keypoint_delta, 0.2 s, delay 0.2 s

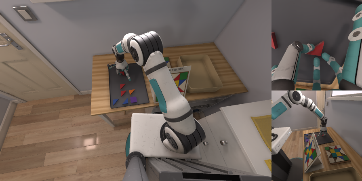R -117 787 593, 0 100 0, 58 0 81, 30, tips 0 -23 146, 113 -37 129, 13 19 146, -14 19 146, -113 -37 129. Base. Camera 818, 0 89 46, 100 0 0

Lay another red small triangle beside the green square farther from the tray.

R500510500503499504498499496t500503500i500500500m498497500r501498500l500500500 B500500500
